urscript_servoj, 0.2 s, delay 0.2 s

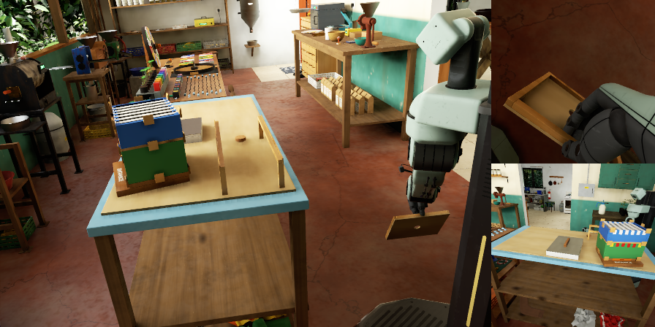R joints 61 42 53 -5 -106 -25, 328 -492 433, -60 46 -65, 52 -40 -76, 6, tips 19 43 148, 30 69 150, 8 69 149, -14 51 68. Torso joints 243. Base. Camera -383 1007 1403, 72 -56 -40, -64 -76 -8
servoj([1.0679, 0.7330, 0.9327, -0.0897, -1.8574, -0.4324])
rq_move(241)
set_thumb([0.019, 0.043, 0.148])
set_index([0.030, 0.069, 0.150])
set_middle([0.008, 0.069, 0.149])
set_ring([-0.014, 0.051, 0.068])
set_torso([0.243])
set_base([0.000, 0.000, 0.0000])

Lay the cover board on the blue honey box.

servoj([1.0686, 0.7324, 0.9178, -0.0889, -1.8408, -0.4314])
rq_move(255)
set_thumb([0.023, 0.071, 0.137])
set_index([0.028, 0.053, 0.144])
set_middle([0.007, 0.054, 0.142])
set_torso([0.287])
set_base([0.000, 0.000, -0.0001])
